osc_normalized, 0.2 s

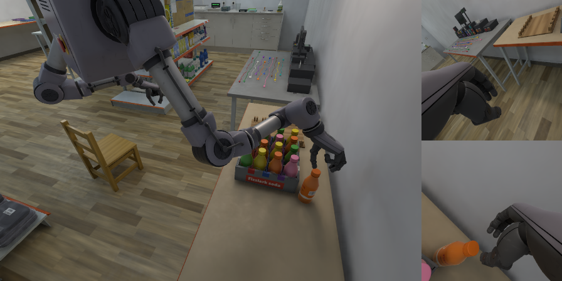R 446 -581 982, -17 -18 -97, 57 -82 5, 39, tips 15 19 125, 23 74 126, 5 74 126, -11 40 66, -27 38 59. L 267 275 965, 5 -11 -99, -100 3 -5, 20, tips 15 -29 124, 22 -64 125, 5 -65 125, -11 -41 66, -27 -38 60. Base. Camera -167 -704 1496, 50 60 -62, 75 -66 -2

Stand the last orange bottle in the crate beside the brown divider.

[0.017, 0.047, -0.039, 0.165, -0.140, 0.084, 0.18, 0.000, 0.000, 0.000, 0.000, 0.000, 0.000, 0.000, 0.000, 0.000, 0.000, 0.000, 0.000, 0.000, 0.000, 0.000, 0.000, 0.000, 0.000, 0.000, 0.000, 0.000, 0.57, 0.000, 0.000, 0.000, 0.000, 0.000, 0.000, 0.000, 0.000, 0.000, 0.000, 0.000, 0.000, 0.000, 0.000, 0.000, 0.000, 0.000, 0.000]
